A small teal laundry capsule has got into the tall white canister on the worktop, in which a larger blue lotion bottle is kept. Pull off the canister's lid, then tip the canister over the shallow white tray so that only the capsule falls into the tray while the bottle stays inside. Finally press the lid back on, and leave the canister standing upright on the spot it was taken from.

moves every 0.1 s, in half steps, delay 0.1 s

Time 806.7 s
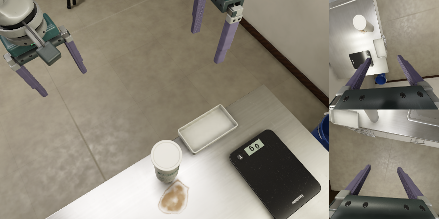C564 R448614324503600499421502439080e401552356 L521602338496599490456508590080e561539385

hold
R504496496496500496500 L498498496500500504500
R513490493491498489500 L499496490497500508500
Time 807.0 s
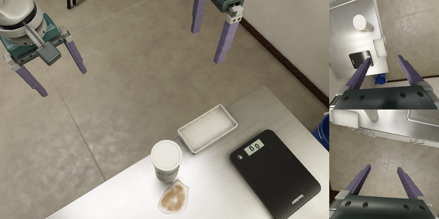C564 R448614324504600499421502439080e400552356 L521602338495599490456507590080e561539385

R521482486483496483500 L498492480495502514500
R530476482476496476500 L496488474492502519500e501496514
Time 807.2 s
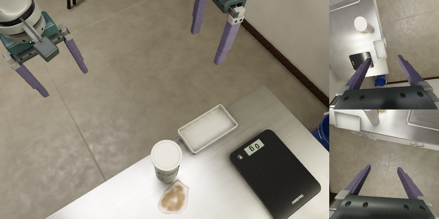C564 R450613323508600495421503438080e399552357 L521601336493599489456507590080e561538386

R532472481474496472500 L496484470490502523500e503500518
R534470481472494472500 L497484468490502525500e501496516
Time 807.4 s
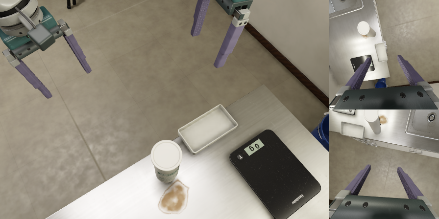C564 R454610321520597484423505436080e393551357 L521599333483597485457506590080e561538388

R536470479472494472500 L497484466490504525500e499492510
R536470481474494472500 L497484466490502525500e501498510
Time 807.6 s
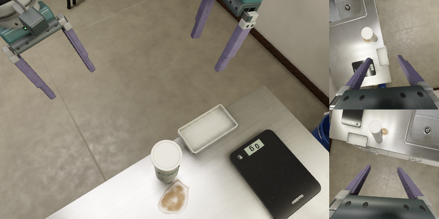C564 R456607319527594477425506435080e391552358 L521598330476596483457505590080e561538389

R534468481474494472500 L495482465490502527500e502506504
R532468479472494472500 L495482465490502527500e502508502
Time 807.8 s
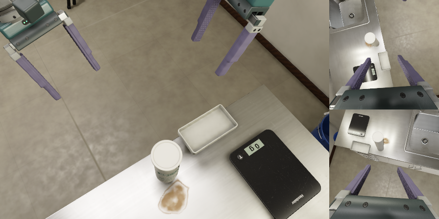C564 R461603317539586468427508432080e387553359 L520596326465591479457504590080e561538390

R532468481472496472500 L495482465490502525500e500508494
R534466481472494472500 L497482468490502525500
